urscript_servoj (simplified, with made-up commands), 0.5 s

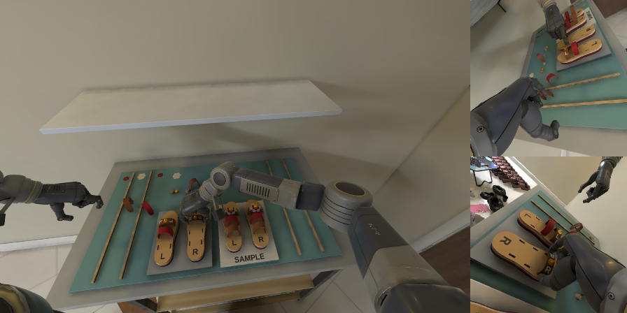R joints 0 67 -88 66 92 -53 -43, 428 159 69, 1 0 -100, -16 99 0, 30, tips 15 16 124, 16 78 125, 7 45 63, -10 43 56, -22 42 51. L joints 86 62 -63 68 90 -96 -78, 396 498 141, 0 0 -100, -57 82 0, 41, tips 15 -9 116, 15 -85 117, 6 -43 74, -10 -40 66, -21 -39 60. Torso joints 603. Base. Camera 114 4 670, 73 4 -68, 5 -100 0
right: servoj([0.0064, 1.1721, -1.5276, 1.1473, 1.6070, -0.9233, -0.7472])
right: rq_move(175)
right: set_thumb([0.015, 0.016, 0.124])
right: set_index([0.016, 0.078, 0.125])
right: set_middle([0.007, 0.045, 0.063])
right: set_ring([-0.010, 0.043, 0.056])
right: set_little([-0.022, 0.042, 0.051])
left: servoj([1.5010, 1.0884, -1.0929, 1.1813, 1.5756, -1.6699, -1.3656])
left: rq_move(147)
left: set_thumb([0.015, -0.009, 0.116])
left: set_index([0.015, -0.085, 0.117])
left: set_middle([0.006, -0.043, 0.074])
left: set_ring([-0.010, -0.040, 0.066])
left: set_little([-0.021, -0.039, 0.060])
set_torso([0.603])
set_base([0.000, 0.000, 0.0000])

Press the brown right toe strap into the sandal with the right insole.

right: servoj([-0.0116, 1.1425, -1.5321, 1.1027, 1.6061, -0.9127, -0.7835])
right: rq_move(212)
right: set_thumb([0.019, 0.052, 0.113])
right: set_index([0.019, 0.043, 0.114])
right: set_ring([-0.011, 0.042, 0.056])
right: set_little([-0.021, 0.041, 0.051])
left: servoj([1.4912, 1.0938, -1.0916, 1.1675, 1.5771, -1.6695, -1.3678])
left: rq_move(146)
left: set_little([-0.021, -0.039, 0.059])
set_torso([0.601])
set_base([0.000, 0.000, 0.0005])
